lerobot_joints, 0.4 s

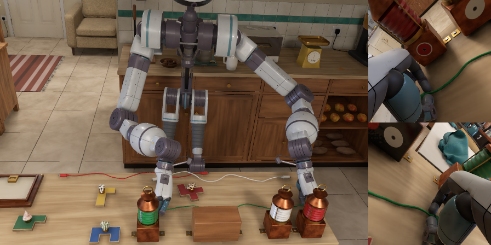R joints 53 14 -38 88 0 -78 33, 810 -65 0, 6 -17 -98, 100 2 6, 0, tips 24 45 133, 27 72 135, 9 54 93. L joints 41 55 -28 91 28 -58 35, 737 543 0, 3 17 -99, -97 -21 -7, 0, tips 24 -44 133, 27 -72 135, 8 -55 93. Torso joints 507. Base. Camera 1848 21 1035, -86 -1 -51, -4 100 5
{"right_j1.pos": 52.5, "right_j2.pos": 13.6, "right_j3.pos": -38.1, "right_j4.pos": 87.9, "right_j5.pos": 0.5, "right_j6.pos": -78.3, "right_j7.pos": 32.8, "right_grip.pos": 0, "right_thumb_x.pos": 23.8, "right_thumb_y.pos": 45.3, "right_thumb_z.pos": 133.0, "right_index_x.pos": 27.0, "right_index_y.pos": 72.2, "right_index_z.pos": 134.5, "right_middle_x.pos": 8.9, "right_middle_y.pos": 54.3, "right_middle_z.pos": 92.7, "left_j1.pos": 40.7, "left_j2.pos": 55.5, "left_j3.pos": -27.9, "left_j4.pos": 91.1, "left_j5.pos": 28.0, "left_j6.pos": -58.0, "left_j7.pos": 35.1, "left_grip.pos": 0, "left_thumb_x.pos": 23.8, "left_thumb_y.pos": -44.4, "left_thumb_z.pos": 133.0, "left_index_x.pos": 27.0, "left_index_y.pos": -71.7, "left_index_z.pos": 134.7, "left_middle_x.pos": 8.3, "left_middle_y.pos": -54.5, "left_middle_z.pos": 93.1, "t1.pos": 507.4, "forward.pos": 0.0, "left.pos": 0.0, "turn_left.pos": 0.0}

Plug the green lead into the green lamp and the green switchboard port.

{"right_j1.pos": 52.7, "right_j2.pos": 13.5, "right_j3.pos": -38.2, "right_j4.pos": 87.6, "right_j5.pos": 0.4, "right_j6.pos": -78.2, "right_j7.pos": 32.6, "right_grip.pos": 0, "right_thumb_x.pos": 23.8, "right_thumb_y.pos": 45.2, "right_thumb_z.pos": 133.3, "right_index_x.pos": 27.2, "right_index_y.pos": 70.4, "right_index_z.pos": 135.9, "right_middle_x.pos": 8.9, "right_middle_y.pos": 54.3, "right_middle_z.pos": 92.8, "left_j1.pos": 40.8, "left_j2.pos": 55.3, "left_j3.pos": -28.0, "left_j4.pos": 90.9, "left_j5.pos": 27.9, "left_j6.pos": -58.0, "left_j7.pos": 35.0, "left_grip.pos": 0, "left_thumb_x.pos": 24.7, "left_thumb_y.pos": -44.6, "left_thumb_z.pos": 133.1, "left_index_x.pos": 27.2, "left_index_y.pos": -71.0, "left_index_z.pos": 135.7, "left_middle_x.pos": 8.3, "left_middle_y.pos": -54.6, "left_middle_z.pos": 93.3, "t1.pos": 506.9, "forward.pos": -0.1, "left.pos": 0.0, "turn_left.pos": 0.0}
